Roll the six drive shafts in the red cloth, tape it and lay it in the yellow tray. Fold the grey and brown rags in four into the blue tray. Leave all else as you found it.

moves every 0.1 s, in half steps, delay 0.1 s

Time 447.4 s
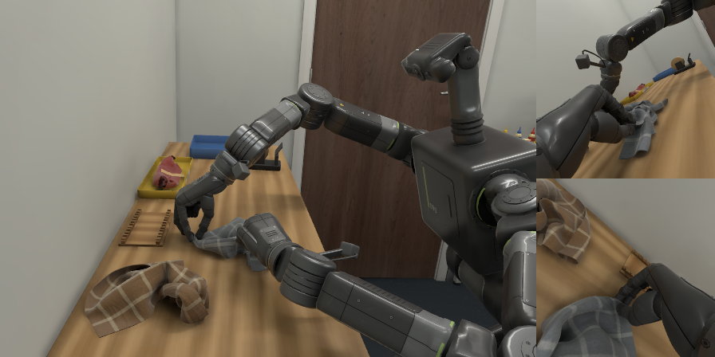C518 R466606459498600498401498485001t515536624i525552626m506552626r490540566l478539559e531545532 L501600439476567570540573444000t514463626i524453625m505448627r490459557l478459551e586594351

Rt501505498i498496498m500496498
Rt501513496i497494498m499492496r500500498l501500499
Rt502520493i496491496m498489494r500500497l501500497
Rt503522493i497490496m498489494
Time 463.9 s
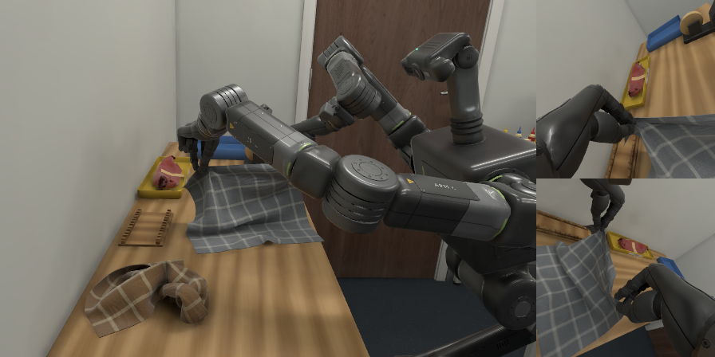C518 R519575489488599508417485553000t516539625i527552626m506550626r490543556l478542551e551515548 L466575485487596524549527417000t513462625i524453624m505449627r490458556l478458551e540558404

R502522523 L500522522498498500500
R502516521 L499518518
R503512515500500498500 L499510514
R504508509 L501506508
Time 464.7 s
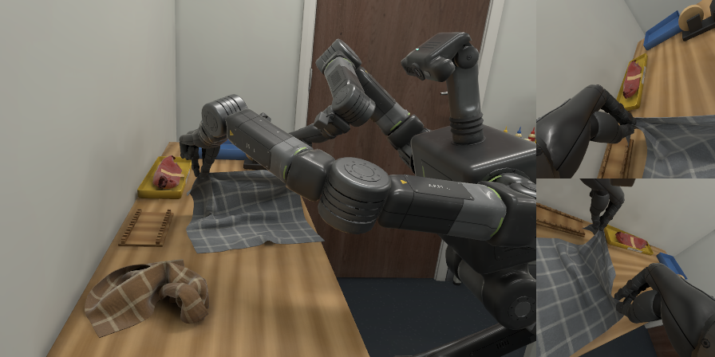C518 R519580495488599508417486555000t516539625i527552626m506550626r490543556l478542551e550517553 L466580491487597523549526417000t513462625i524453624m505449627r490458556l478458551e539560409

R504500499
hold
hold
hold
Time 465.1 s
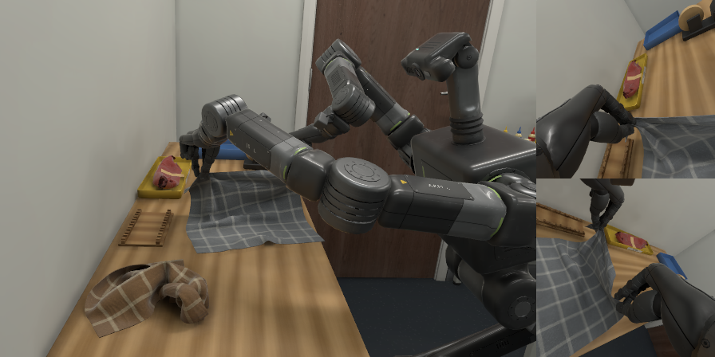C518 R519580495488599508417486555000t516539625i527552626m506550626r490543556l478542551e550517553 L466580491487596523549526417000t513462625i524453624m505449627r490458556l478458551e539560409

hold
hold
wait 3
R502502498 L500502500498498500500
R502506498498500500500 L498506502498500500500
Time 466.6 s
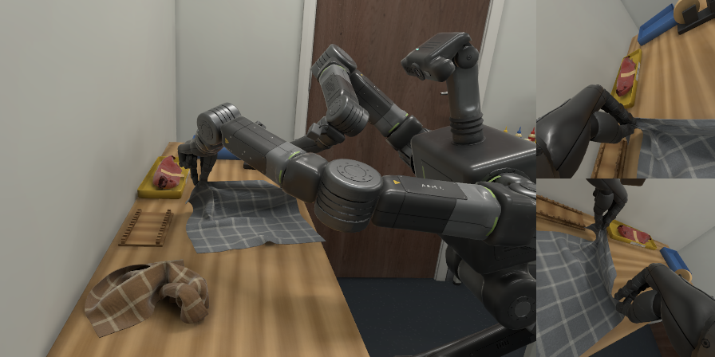C518 R517587496490599506419488557000t516539625i527552626m506550626r490543556l478542551e547521554 L465588494490598519547522415000t513462625i524453624m505449627r490458556l478458551e538562415

L500504500
L500500498
hold
hold
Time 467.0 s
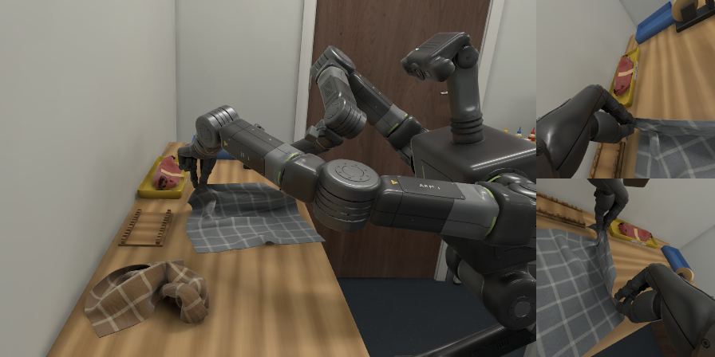C518 R517589496491599506419489558000t516539625i527552626m506550626r490543556l478542551e547521554 L464589495490598518547521414000t513462625i524453624m505449627r490458556l478458551e538563417

hold
R504500499 B500496500
B500486500
R504500501 B500472500
B500459501
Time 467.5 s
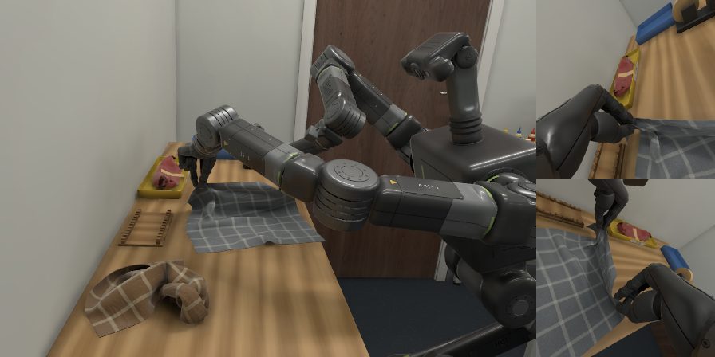C518 R517589499491599506419489558000t516539625i527552626m506550626r490543556l478542551e546521556 L464589498490598519547521414000t513462625i524453624m505449627r490458556l478458551e537563419

B500449501
B500443500
B500441500
B500445500
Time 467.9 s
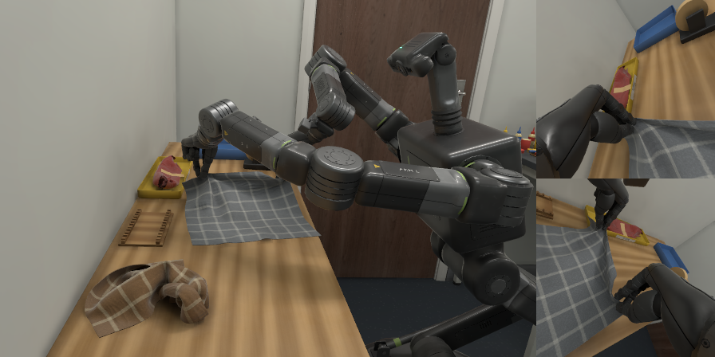C518 R515589522491599506419489558000t516539625i527552626m506550626r490543556l478542551e545522576 L462589521490598518547521414000t513462625i524454624m505450626r490458556l478458551e536563439

B500453501
B500464500
B500478500
hold
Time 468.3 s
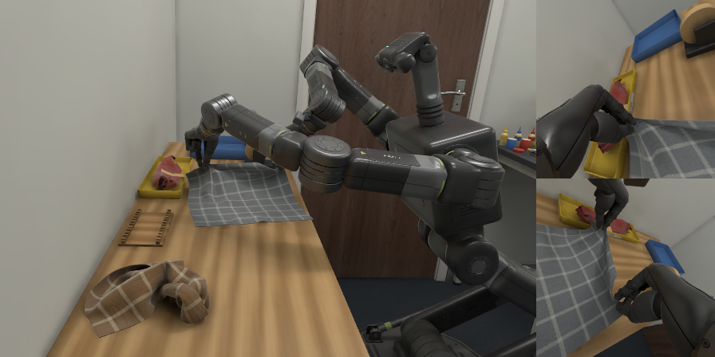C518 R513589541491599505419490558000t516539625i527552626m506550626r490543556l478542551e543521596 L460589540490598518547520414000t513462625i524454624m505450626r490458556l478458551e534563459

hold
hold
hold
hold
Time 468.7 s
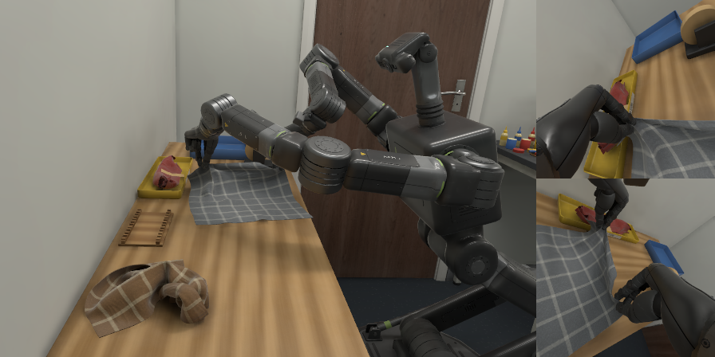C518 R513589540491599506419489558000t516539625i527552626m506550626r490543556l478542551e542521598 L460589539490598519547521415000t513462625i524454624m505450626r490458556l478458551e534563461

hold
hold
hold
R502498498500500500500 L502498498500500500500
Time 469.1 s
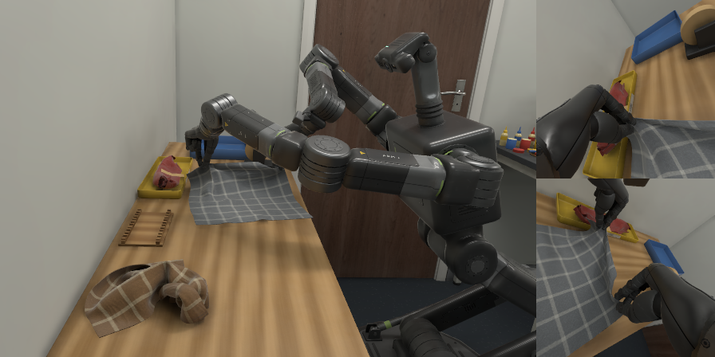C518 R513589541491599506419490558000t516539625i527552626m506550626r490543556l478542551e542521599 L460589540490598518547521414000t513462625i524454624m505450626r490458556l478458551e534563462

hold
R502500500
R504502503 L502500500
R504504509 L502502502500498502500
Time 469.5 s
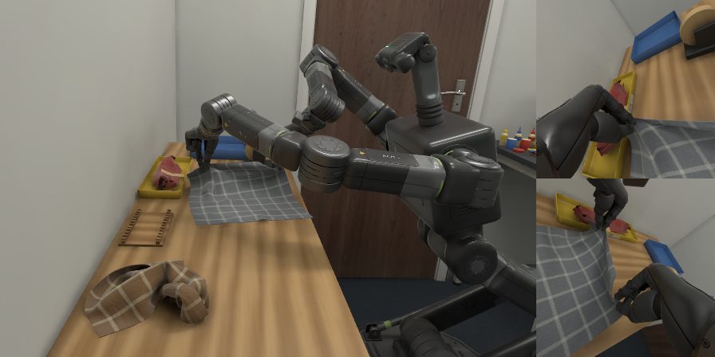C518 R513589541491599506419489558000t516539625i527552626m506550626r490543556l478542551e542522599 L461589540491598518547520414000t513462625i524454624m505450626r490458556l478458551e534563462

R504508513500500498500 L501506504500496502500
R503510517 L503508507
R503512519 L503510507500496500500
R503512519 L501508506500496500500
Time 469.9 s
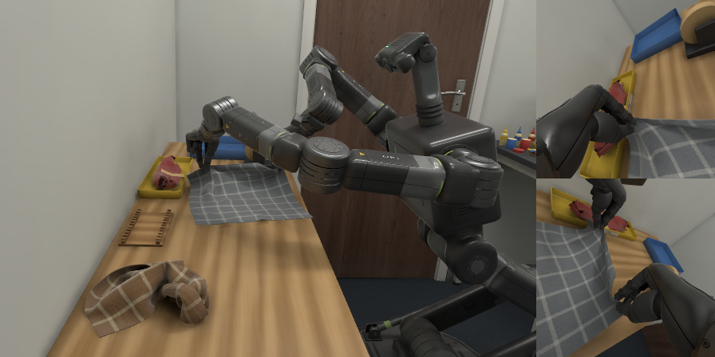C518 R513591544492599506420490559000t516539625i527552626m506550626r490543556l478542551e542523601 L461591542490598518548521415000t513462625i524454624m505450626r490458556l478458551e534564462

R503512517498500500500 L501508506500496500500
R501510516 L501508504500496502500
R501510516500500498500 L501510504500496502500
R503512519500500498500 L501508504
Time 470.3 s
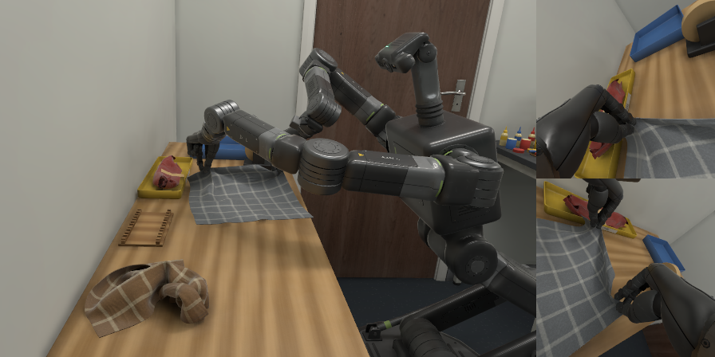C518 R512593548492600505420490559000t516539625i527552626m506550626r490543556l478542551e543524605 L461594543489598518550520416000t513462625i524454624m505450626r490458556l478458551e533565463

R503512519 L503508507500496500500
R503512519500500498500 L503510507500496500500
R503510517500502498500 L503510507500496500500
R503512517 L501510506502496502500
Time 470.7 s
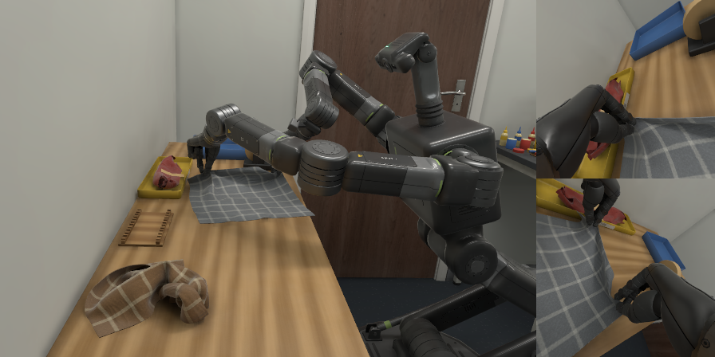C518 R512596552493600506420491560000t516539625i527552626m506550626r490543556l478542551e543526608 L461596545489598517552520417000t513461625i524454624m505450626r490458556l478458551e533566463

R503512517 L501508506502496502500
R501512516500502500500 L501510504500496500500
R501510516 L503510507500496500500
R503512517498502498500 L503510507500496500500
